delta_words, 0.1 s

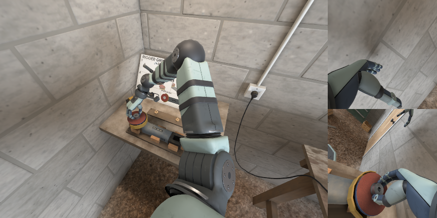R -150 511 464, 0 100 0, -84 0 -54, 26, tips 11 19 104, 20 57 105, 5 58 106, -8 35 48. L -463 375 54, -6 100 -1, 85 5 -52, 81, tips 13 11 103, 18 -89 104, 3 -90 105, -10 -90 102. Base. Head -58 45. Camera 629, 0 70 71, 100 0 0

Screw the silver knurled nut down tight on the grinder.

R right 2 near 2 cw 31 close 15t506515496i499496499m500491497r500501499 L right 0 tipaway 0 B500500500
